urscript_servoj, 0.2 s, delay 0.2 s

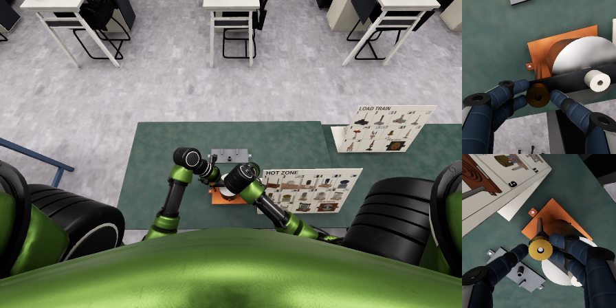R joints -49 -18 124 -41 -103 -100, 303 -72 193, 0 0 -100, -75 66 0, 26, tips 0 -22 145, 12 21 147, -12 21 146. L joints -17 -19 125 41 -104 99, 301 83 192, -1 1 -100, -32 -95 0, 26, tips 0 22 145, 12 -21 146, -12 -21 146. Torso joints 805. Base. Head 0 66. Camera 92 0 968, 41 0 -91, 0 -100 0
servoj([-0.8596, -0.3172, 2.1663, -0.7203, -1.7940, -1.7428]) # right
rq_move(202) # right
set_thumb([0.000, -0.022, 0.145]) # right
set_index([0.012, 0.021, 0.147]) # right
set_middle([-0.012, 0.021, 0.146]) # right
servoj([-0.2882, -0.3295, 2.1743, 0.7178, -1.8103, 1.7269]) # left
rq_move(202) # left
set_thumb([0.000, 0.022, 0.145]) # left
set_index([0.012, -0.021, 0.146]) # left
set_middle([-0.012, -0.021, 0.146]) # left
set_torso([0.805])
set_base([0.000, 0.000, 0.0000])
set_head([-0.0017, 1.1485])

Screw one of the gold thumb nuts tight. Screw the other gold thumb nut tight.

servoj([-0.7477, -0.4616, 2.2655, -0.4060, -1.2415, -2.4962]) # right
rq_move(203) # right
set_thumb([0.000, -0.021, 0.144]) # right
set_index([0.012, 0.021, 0.146]) # right
servoj([-0.4027, -0.4794, 2.2754, 0.4028, -1.2391, 2.4967]) # left
set_base([0.000, 0.000, 0.0001])
